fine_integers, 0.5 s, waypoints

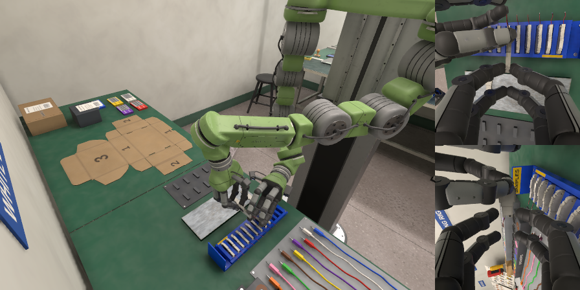R 534 51 96, 95 25 -20, -20 -1 -98, 21, tips 19 -19 146, 18 19 146, -18 18 146, -18 -18 146. L 546 -25 98, -20 20 -96, 98 0 -21, 1, tips 18 8 146, 18 -8 146, -18 -6 145, -18 5 145. Base. Camera 897 277 636, -55 -60 -59, -75 66 2
53405,5052,9612,-14505,11739,-9053,2134,1884,-1867,14638,1842,1867,14631,-1842,1786,14626,-1842,-1769,14626,54570,-2486,9804,-20403,-19935,79,61,1824,812,14606,1842,-848,14646,-1842,-566,14524,-1842,529,14523,0,0,0

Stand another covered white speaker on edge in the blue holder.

46948,1303,9880,-14507,11742,-9047,2205,1885,-1877,14636,1842,1865,14641,-1842,1827,14633,-1842,-1832,14611,54575,-2479,9802,-20403,-19936,78,0,1824,-316,14044,1842,821,13847,-1842,793,13803,-1842,-770,13814,6,-3,-2
